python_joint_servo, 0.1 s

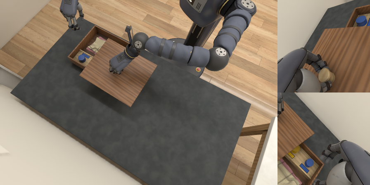R joints 92 21 -53 44 75 -82 -19, 731 -189 244, 0 0 -100, 79 62 0, 44, tips 15 17 124, 24 76 125, 6 76 125, -10 40 66, -21 39 59. L joints 98 26 -96 80 67 -60 50, 684 77 132, 6 -1 -100, -98 21 -6, 16, tips 16 -31 123, 24 -64 125, 6 -60 124, -10 -43 56, -22 -42 51. Torso joints 562. Base. Camera 813 449 870, -19 -26 -95, -83 56 1
right.servo_j([1.611, 0.367, -0.921, 0.763, 1.305, -1.432, -0.339])
right.gripper.move(0.044)
right.move_thumb(0.015, 0.017, 0.124)
right.move_index(0.024, 0.076, 0.125)
right.move_middle(0.006, 0.076, 0.125)
right.move_ring(-0.010, 0.040, 0.066)
right.move_little(-0.021, 0.039, 0.059)
left.servo_j([1.710, 0.457, -1.669, 1.399, 1.177, -1.054, 0.866])
left.gripper.move(0.016)
left.move_thumb(0.016, -0.031, 0.123)
left.move_index(0.024, -0.064, 0.125)
left.move_middle(0.006, -0.060, 0.124)
left.move_ring(-0.010, -0.043, 0.056)
left.move_little(-0.022, -0.042, 0.051)
torso.move(0.562)
base.move(0.000, 0.000, 0.000)

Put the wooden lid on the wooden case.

right.servo_j([1.610, 0.369, -0.920, 0.767, 1.305, -1.432, -0.338])
right.move_thumb(0.015, 0.018, 0.124)
right.move_middle(0.006, 0.076, 0.126)
right.move_ring(-0.010, 0.040, 0.065)
left.servo_j([1.706, 0.330, -1.668, 1.326, 1.156, -1.072, 0.922])
left.gripper.move(0.001)
left.move_thumb(0.018, -0.062, 0.109)
left.move_index(0.020, -0.042, 0.116)
left.move_middle(0.006, -0.048, 0.119)
left.move_little(-0.021, -0.041, 0.052)
